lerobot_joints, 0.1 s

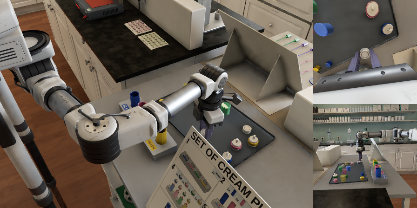R joints 84 92 -91 99 -88 89 -155, 666 -297 941, 0 0 -100, -18 -98 0, 28. Torso joints 677. Base. Camera 227 -790 1654, 34 66 -67, 87 -49 -3
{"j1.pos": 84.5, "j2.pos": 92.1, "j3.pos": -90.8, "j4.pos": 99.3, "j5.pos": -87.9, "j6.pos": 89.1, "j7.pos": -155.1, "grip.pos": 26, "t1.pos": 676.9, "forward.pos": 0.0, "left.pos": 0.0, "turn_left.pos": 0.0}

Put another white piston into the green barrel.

{"j1.pos": 86.7, "j2.pos": 95.0, "j3.pos": -87.2, "j4.pos": 105.0, "j5.pos": -84.1, "j6.pos": 91.8, "j7.pos": -151.5, "grip.pos": 17, "t1.pos": 676.7, "forward.pos": -0.1, "left.pos": -0.2, "turn_left.pos": 0.0}
